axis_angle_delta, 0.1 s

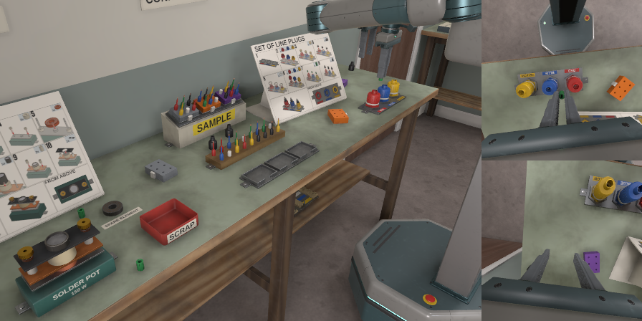R 589 -319 131, -1 0 -100, 0 100 0, 62. L 394 -96 133, 0 1 -100, -4 100 1, 14. Base. Camera -267 1393 651, 60 -62 -52, -72 -70 0

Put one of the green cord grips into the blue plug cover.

right position: 0.0 0.0 0.0
left position: -0.3 -4.0 -0.5; rotation: -0.96 -0.27 -0.08 0.5; gripper: 1.0
base: 0.0 0.0 0.0
